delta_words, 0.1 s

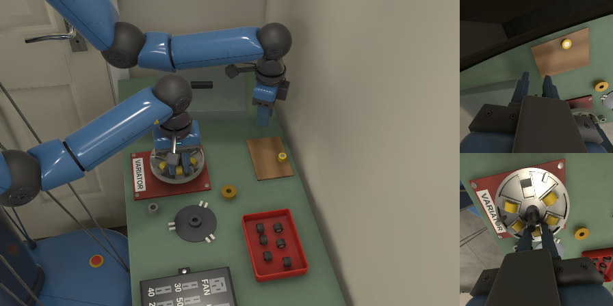R -88 841 666, 0 100 0, 98 0 19, 22. L 113 823 814, 0 100 0, -31 0 -95, 29. Base. Camera 908, 3 76 64, 100 -3 0

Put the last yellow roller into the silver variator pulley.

R up 9 tipaway 0 open 7 L right 6 down 7 near 12 tipnear 1 tipright 2 B500500500
